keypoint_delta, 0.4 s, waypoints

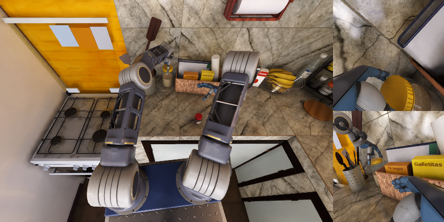R 213 604 576, -87 47 -13, -14 1 99, 81, tips 12 -22 97, 18 100 98, 4 100 99, -10 101 96. L 11 582 800, -1 100 1, -2 1 -100, 81, tips 12 10 103, 20 -89 104, 5 -90 105, -9 -34 54. Camera 741, 0 81 58, 100 0 0

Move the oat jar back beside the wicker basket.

R500500500t500499500i500501499m500500500r500500500 L500492499t500500500i500500500m500500500r500500502
